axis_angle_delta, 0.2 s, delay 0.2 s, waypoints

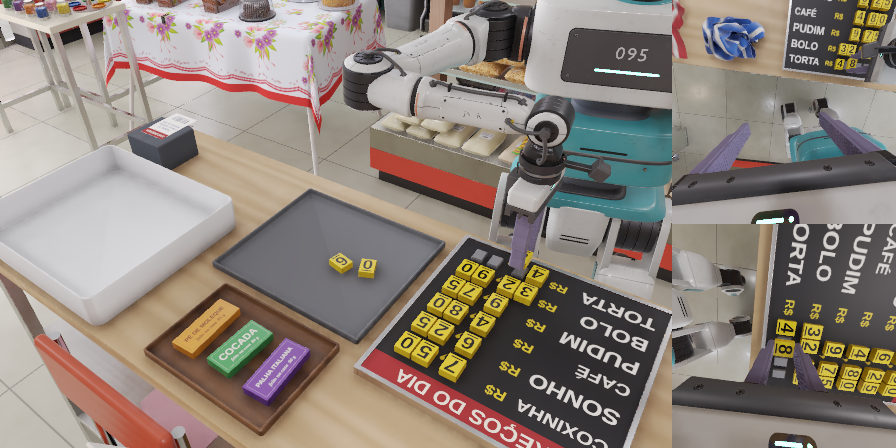R 362 -106 908, 0 0 -100, 96 -26 0, 35. L 266 158 1158, 0 0 -100, 0 -100 0, 128. Base. Camera 1171 -112 1573, -73 -31 -61, -36 93 -5

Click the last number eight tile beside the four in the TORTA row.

right position: 0.0 0.2 -0.6; rotation: 0.94 -0.19 -0.30 0.2; gripper: 2.5
left position: 0.0 0.0 0.0
base: 0.0 0.0 0.0
